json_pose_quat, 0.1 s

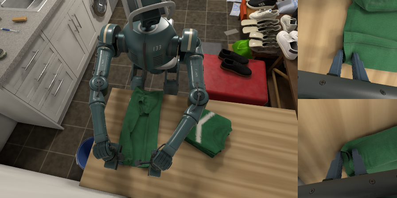R 637 -46 837, 0 15 -99, -100 -1 0, 22. L 633 108 838, 0 -28 -96, -100 -2 0, 20. Base. Camera 747 190 1738, -46 -16 -87, -19 98 -8
{"right": {"position": [0.637, -0.046, 0.837], "rotation": [0.053, -0.709, 0.701, 0.054], "gripper": 0.022}, "left": {"position": [0.633, 0.108, 0.838], "rotation": [0.099, 0.708, -0.693, 0.098], "gripper": 0.020}, "base": [0.000, 0.000, 0.000]}

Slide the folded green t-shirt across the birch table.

{"right": {"position": [0.638, -0.046, 0.832], "rotation": [0.054, -0.709, 0.701, 0.053]}, "left": {"position": [0.634, 0.107, 0.836], "rotation": [0.098, 0.707, -0.693, 0.098], "gripper": 0.022}}
